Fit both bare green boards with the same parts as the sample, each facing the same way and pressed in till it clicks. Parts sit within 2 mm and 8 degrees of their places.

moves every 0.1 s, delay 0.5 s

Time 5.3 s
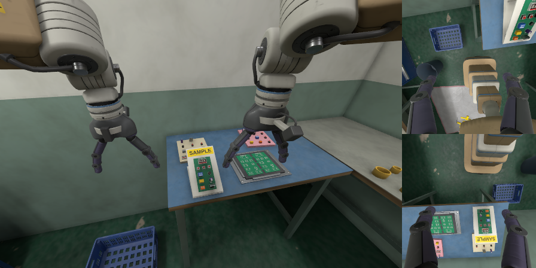C532 R534562318500600500401500487126t500426646i500574647e577487280 L452569319500600500599500513126t500575646i500426647e424494270 E493532

R500499499 L500499498
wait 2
R500500498e500498504 L500500499e500499504
Re501496506 Le498497505
Re501494507 Le497495505
Re501494507 Le497495505
Re501493508 Le497494506
Re501492508 Le497493507
Re501491509 Le496492507
Re501490510 Le496491507
Re501490510 Le497491508
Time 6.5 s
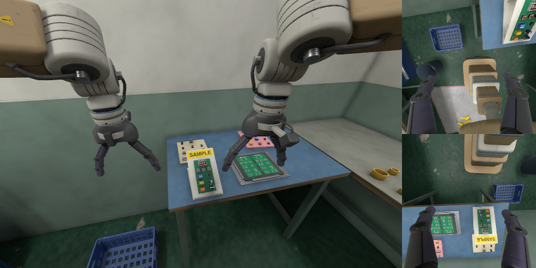C532 R534567318500600500401500487126t500426646i500574647e578489283 L452574320500600500599500513126t500575646i500426647e422496272 E493532

Re500490510 Le497491508
Re500490509 Le498491507
Re499490509 Le498491507
Re499491509 Le498492507
Re499491509 Le499492507
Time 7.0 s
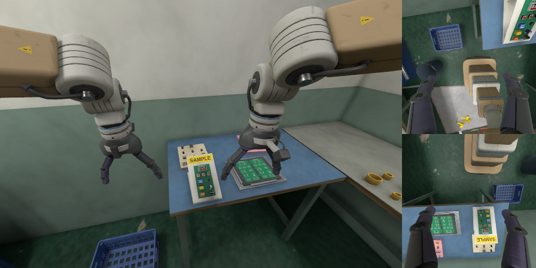C532 R534577319500600500401500487126t500426646i500574647e580494288 L451584321500600500599500513126t500575646i500426647e420501276 E493532

Re498491509 Le499492507
Re498490509 Le500492507
Re498491509 Le500492507
Re498491509 Le500492507
R500498498e497492508 Le500493506
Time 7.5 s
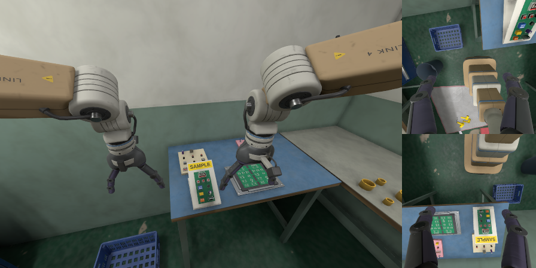C532 R534588320500600500401500487126t500426646i500574647e580499293 L451595322500600500599500513126t500575646i500426647e418506280 E493532

Re497493506 Le501494505
R500498499e498495505 L500498498e501496504
Re498497504 Le501497503
Re498498504 L500497499e501498503
R500498498 Le501499502
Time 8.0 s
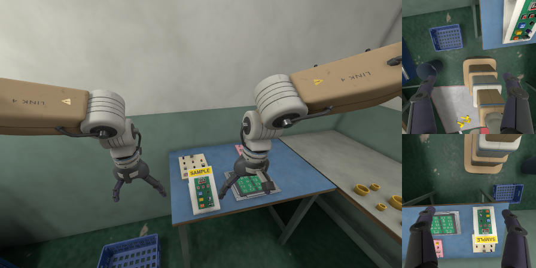C532 R534599320500600500401500487126t500426646i500574647e579505298 L451606322500600500599500513126t500575646i500426647e418513284 E493532

hold
hold
hold
R508498497 L489500497500501500500
R519498496 L476503495500503500500
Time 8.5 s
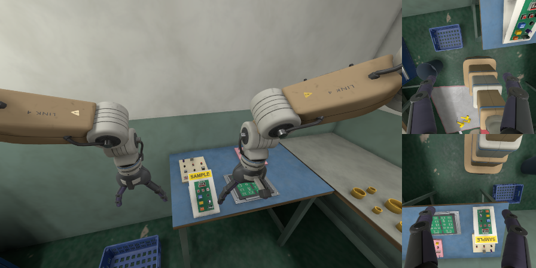C532 R534604320500600500401500487126t500426646i500574647e578508300 L451611322500600500599500513126t500575646i500426647e418516285 E493532

R534498491 L457508491500505500500e464506493
R545499486e544505491 L441511486500507500500e448514487
R548498483e548509487 L434513480500508500500e442518480
R546498481e546511484 L432514474500509500500e442519473
R534498483e534511488 L436513469500509500500e445521467
R522499488e521509493 L439514465500509501500e450520462
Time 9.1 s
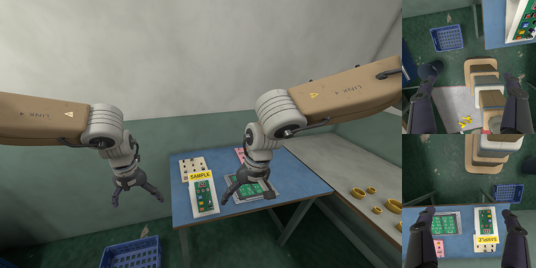C532 R540604319500600500401500487126t500426646i500574647e586507298 L444613321500600500600500510126t500575646i500426647e409517283 E493532

R510499493 L444514462500509501500e459514460
L451513462500508501500
L467508471500506500500
L480505480500504500500
L493501490
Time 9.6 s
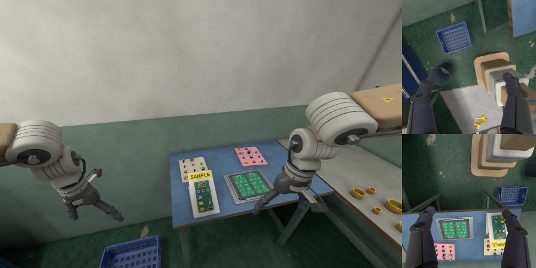C532 R561604312499600500401499487126t500426646i500574647e608513291 L410621309501600500600499495126t500575646i500426647e379527267 E493532

hold
L501498499
R501499499
hold
hold
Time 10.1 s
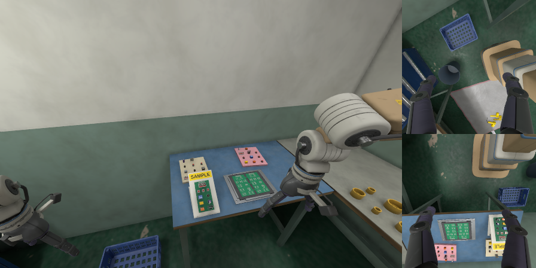C532 R563604311500600500401500487126t500426646i500574647e609513291 L391626294501600501599499483126t500575646i500426647e368531252 E493532

R501498498
R502497498 L501497498
hold
hold
hold
B501499500
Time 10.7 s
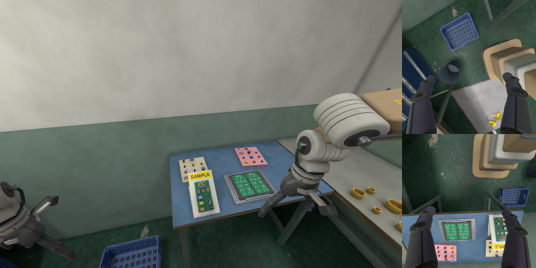C532 R563604311500600500401500487126t500426646i500574647e609513291 L391626293501600500599500483126t500575646i500426647e367531252 E493532

B506493496
B515483489
B524472483
B530465480
B532461478
B531463478
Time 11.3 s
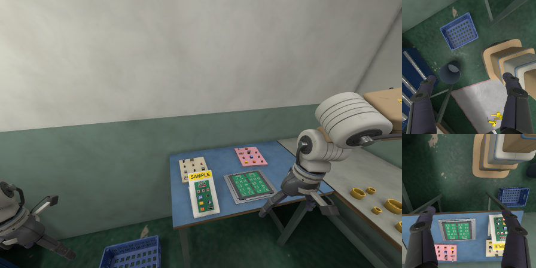C532 R563604311500600500401500487126t500426646i500574647e610512291 L391626293501600500599499483126t500575646i500426647e368531253 E493532

B525471483
R497497495 B516482489
B508491494
B509488493
B518478487
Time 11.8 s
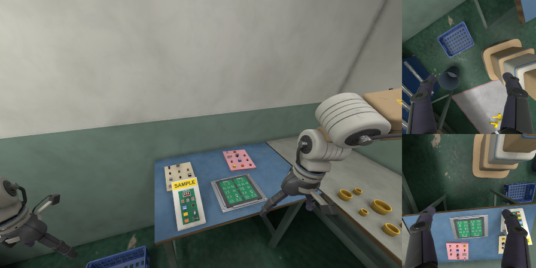C532 R564604311500600500401500487126t500426646i500574647e611513291 L391626293500600500599500483126t500575646i500426647e369531254 E493532

B527468481
B531462477
B531462477
B527467480
B518478487
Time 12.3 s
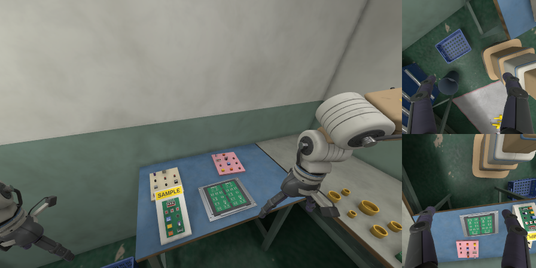C531 R564603311500600501401500487126t500426646i500574647e613513293 L392626294501600501599499483126t500575646i500426647e371531256 E493532

B509490493
B508495495
B514491493
B523485489
B531480486
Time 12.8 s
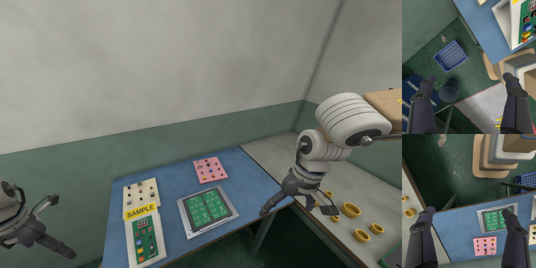C532 R563604310499600499401499487126t500426646i500574647e608512289 L391625292500600500599500483126t500575646i500426647e366531250 E493532

B535477483
B536475482
B535476483
B531480485
B524485488
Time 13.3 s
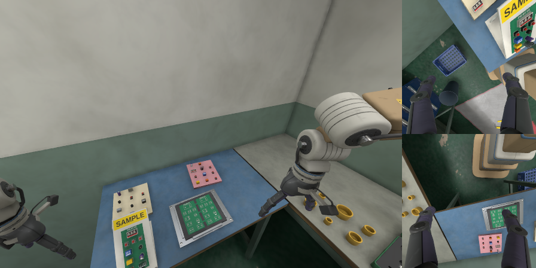C531 R564604312500600500401500487126t500426646i500574647e611513294 L392626294501600501599499483126t500575646i500426647e370531257 E493532

B516490492
B508495496
B508494496
B516489492
B525484487
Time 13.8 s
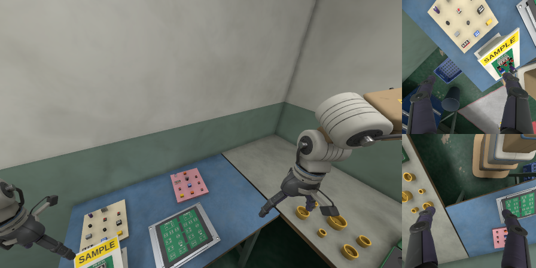C532 R563604310500600500401500487126t500426646i500574647e609512290 L391626293500600500599500483126t500575646i500426647e367531252 E493532

B531479484
B534476482
B535476481
B532479483
B527482486
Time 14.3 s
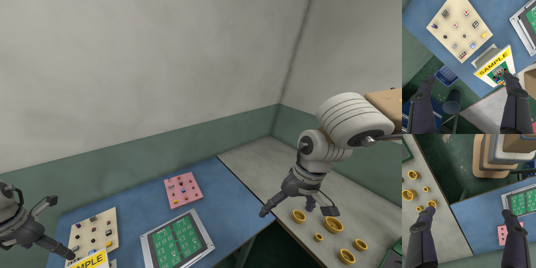C531 R564603312500600500401500487126t500426646i500574647e611513294 L392626294501600501599499483126t500575646i500426647e369531257 E493532

B518488490
B509494495
hold
hold
hold
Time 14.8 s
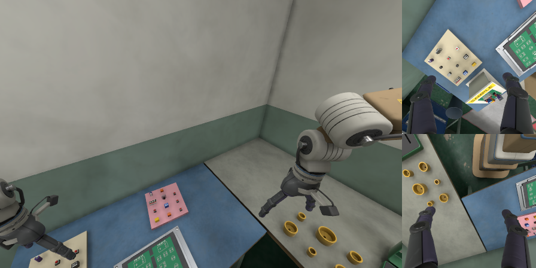C532 R563604310500600500401500487126t500426646i500574647e610512291 L391626293500600500599500483126t500575646i500426647e367531252 E493532

hold
hold
hold
hold
hold
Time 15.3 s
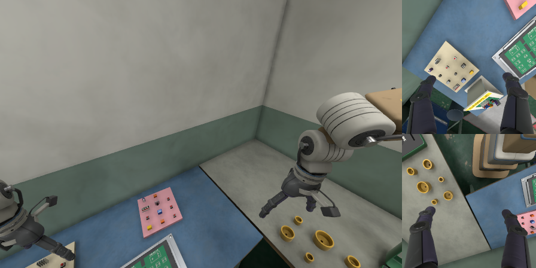C532 R563604311500600500401500487126t500426646i500574647e609512291 L391626293501600501599500483126t500575646i500426647e367531252 E493532

hold
E502501
E518510
E546527
E581547
